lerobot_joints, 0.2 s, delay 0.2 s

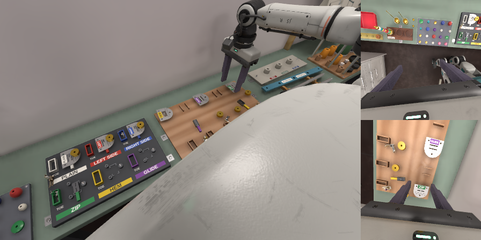R joints 69 83 -78 83 -91 80 -82, 397 -568 47, 0 1 -100, 99 -16 -1, 67. L joints 0 120 14 105 122 -94 20, 357 421 304, 0 0 -100, 0 -100 0, 128. Torso joints 359. Base. Head -42 52. Camera 126 -50 511, 46 -41 -79, -67 -74 0
{"right_j1.pos": 68.7, "right_j2.pos": 83.4, "right_j3.pos": -78.5, "right_j4.pos": 83.0, "right_j5.pos": -90.8, "right_j6.pos": 80.3, "right_j7.pos": -81.8, "right_grip.pos": 52, "left_j1.pos": -0.5, "left_j2.pos": 119.6, "left_j3.pos": 14.3, "left_j4.pos": 105.1, "left_j5.pos": 122.2, "left_j6.pos": -93.9, "left_j7.pos": 20.3, "left_grip.pos": 100, "t1.pos": 359.2, "forward.pos": 0.0, "left.pos": 0.0, "turn_left.pos": 0.0, "pan.pos": -42.1, "tilt.pos": 52.1}

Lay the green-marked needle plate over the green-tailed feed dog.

{"right_j1.pos": 67.8, "right_j2.pos": 82.9, "right_j3.pos": -78.3, "right_j4.pos": 77.6, "right_j5.pos": -90.4, "right_j6.pos": 79.2, "right_j7.pos": -83.1, "right_grip.pos": 52, "left_j1.pos": -0.5, "left_j2.pos": 119.7, "left_j3.pos": 14.3, "left_j4.pos": 105.1, "left_j5.pos": 122.2, "left_j6.pos": -93.9, "left_j7.pos": 20.3, "left_grip.pos": 100, "t1.pos": 359.2, "forward.pos": 0.0, "left.pos": 0.0, "turn_left.pos": 0.0, "pan.pos": -42.1, "tilt.pos": 52.1}
